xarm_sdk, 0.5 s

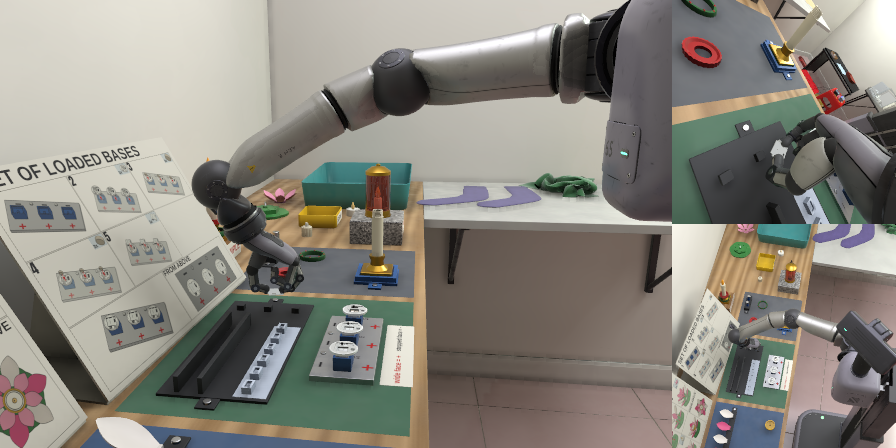R 529 -236 34, 13 -1 -99, -92 -39 -11, 6, tips 14 26 90, 15 53 91, 6 37 55, -8 35 49. Base. Camera 303 532 353, 16 -96 -25, -99 -16 -1
arm.set_servo_cartesian([529.3, -235.5, 34.1, -173.6, -3.3, -67.4])
arm.set_gripper_position(67)
arm.move_thumb(14.4, 26.1, 90.1)
arm.move_index(14.8, 53.1, 90.9)
arm.move_middle(5.6, 37.0, 54.6)
arm.move_ring(-8.4, 34.9, 49.0)
base.move(0.0, 0.0, 0.0)

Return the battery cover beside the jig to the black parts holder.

arm.set_servo_cartesian([540.1, -238.9, 18.9, -179.6, -0.2, -50.1])
arm.set_gripper_position(0)
arm.move_thumb(14.5, 28.4, 89.1)
arm.move_index(14.7, 51.1, 90.4)
arm.move_middle(5.6, 37.0, 55.1)
arm.move_ring(-8.4, 34.9, 48.9)
base.move(0.1, 0.0, 0.0)
